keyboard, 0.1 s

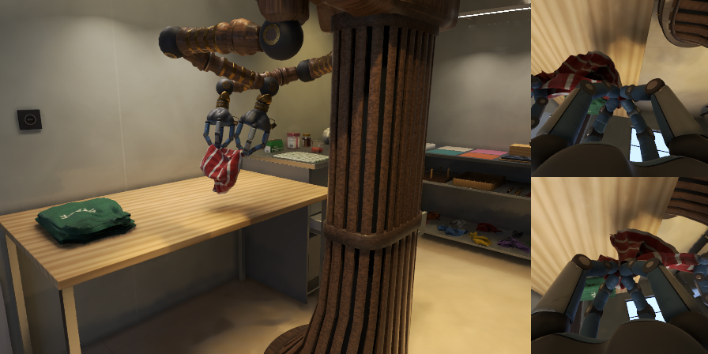R -217 244 1683, -10 93 -35, 4 -35 -94, 13, tips 0 -18 175, 12 1 173, 1 15 173, -13 0 172. L -84 243 1555, -35 93 -12, 94 35 0, 6, tips 0 14 173, 12 1 172, 0 -12 173, -15 1 174. Base. Camera 1319, 0 22 98, 100 0 0

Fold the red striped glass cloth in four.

R> d2 f7 w2 x13 L> d2 f6 w3 i1 l1 x6
